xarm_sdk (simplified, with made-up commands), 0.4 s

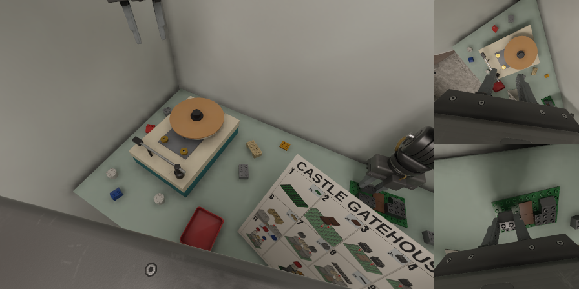R 460 -380 58, 0 0 -100, -17 -98 0, 30. L 520 260 404, 0 0 -100, 52 -85 0, 42. Base. Camera 120 16 624, 56 13 -82, 23 -97 0
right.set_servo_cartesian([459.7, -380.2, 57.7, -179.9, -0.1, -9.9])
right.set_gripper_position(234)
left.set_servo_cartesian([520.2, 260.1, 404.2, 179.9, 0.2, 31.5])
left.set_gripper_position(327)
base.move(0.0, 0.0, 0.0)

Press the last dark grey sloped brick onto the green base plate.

right.set_servo_cartesian([461.2, -381.0, 41.5, -179.9, -0.1, -10.0])
right.set_gripper_position(0)
left.set_servo_cartesian([520.3, 260.3, 404.1, 179.9, 0.2, 31.5])
